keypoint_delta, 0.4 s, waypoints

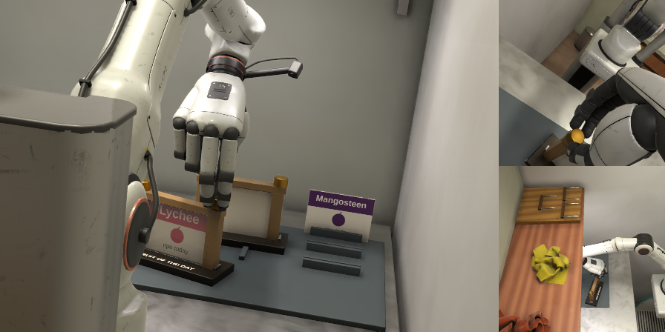R -2 412 1278, 0 100 -4, -14 -4 -99, 17, tips 21 47 176, 33 86 177, 9 84 177, -14 61 79, -31 59 72. Base. Camera 563, 3 27 96, 99 -12 0

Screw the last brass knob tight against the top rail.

R506500498505499481483500523t500504499i500499500m500499499r500500500l501500500
